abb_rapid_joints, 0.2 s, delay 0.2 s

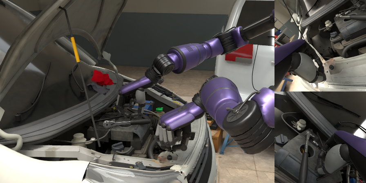R joints 58 27 -77 80 28 -56 59, 907 -163 79, 7 1 -100, 99 10 7, 0, tips 28 65 195, 32 91 197, 12 77 117, -17 72 104, -37 70 95. L joints 44 29 -81 112 6 -96 95, 637 141 58, 6 3 -100, -95 -31 -7, 0, tips 30 -67 195, 32 -94 199, 11 -79 110, -18 -75 98, -39 -73 89. Torso joints 635. Camera 442 1545 726, 23 -93 -27, -97 -24 1
T_ROB_R: MoveAbsJ [58.4,26.7,-77.2,80.2,27.6,-56.4,58.9], vmax, fine, tool0;
T_ROB_R: g_MoveTo 0.0;
T_ROB_R: Set_thumb [28.1,64.9,195.1];
T_ROB_R: Set_index [32.5,91.3,196.9];
T_ROB_R: Set_middle [11.5,77.1,116.7];
T_ROB_R: Set_ring [-17.5,72.3,104.1];
T_ROB_R: Set_little [-37.5,70.4,94.7];
T_ROB_L: MoveAbsJ [44.3,28.5,-80.9,112.2,6.2,-96.3,94.7], vmax, fine, tool0;
T_ROB_L: g_MoveTo 0.0;
T_ROB_L: Set_thumb [29.8,-67.0,195.0];
T_ROB_L: Set_index [31.9,-93.5,198.8];
T_ROB_L: Set_middle [11.2,-78.6,110.5];
T_ROB_L: Set_ring [-17.6,-74.9,98.2];
T_ROB_L: Set_little [-38.9,-73.1,89.3];
Set_torso [634.9];

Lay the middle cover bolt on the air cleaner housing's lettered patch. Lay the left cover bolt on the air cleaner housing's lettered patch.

T_ROB_R: MoveAbsJ [58.0,26.1,-77.4,79.4,26.9,-56.1,59.2], vmax, fine, tool0;
T_ROB_R: Set_thumb [29.4,69.0,194.3];
T_ROB_R: Set_index [32.9,88.3,196.0];
T_ROB_R: Set_middle [11.4,77.3,116.9];
T_ROB_R: Set_ring [-18.0,72.5,104.1];
T_ROB_R: Set_little [-36.6,70.5,94.2];
T_ROB_L: MoveAbsJ [44.4,28.5,-80.8,112.1,6.4,-96.3,94.6], vmax, fine, tool0;
T_ROB_L: Set_thumb [30.0,-72.6,193.0];
T_ROB_L: Set_index [33.0,-87.4,195.7];
T_ROB_L: Set_middle [11.1,-78.7,110.4];
T_ROB_L: Set_ring [-17.8,-75.4,97.6];
T_ROB_L: Set_little [-38.2,-73.0,89.4];
